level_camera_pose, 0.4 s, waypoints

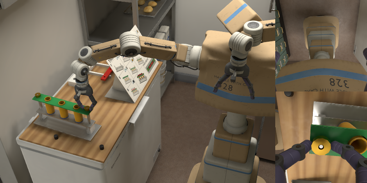R -312 1195 1378, 0 100 0, -93 0 36, 26, tips 0 -21 147, 0 22 147. L 340 955 1158, 0 100 0, -93 0 36, 126, tips 0 75 146, 0 -74 147. Base. Camera 1390, -3 63 78, 100 5 0
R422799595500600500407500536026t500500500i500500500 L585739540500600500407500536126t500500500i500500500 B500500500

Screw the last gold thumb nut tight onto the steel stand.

R422799595500600500457500590006t500537480i500453470 B499500500
